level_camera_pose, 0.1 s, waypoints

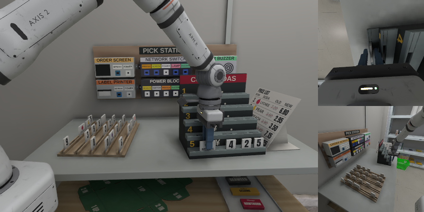R 154 289 642, 0 100 0, -10 0 99, 19. Camera 337, 0 24 97, 100 1 0
R539572410500600500490500599019

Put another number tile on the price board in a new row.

R538571410500600499490501600021
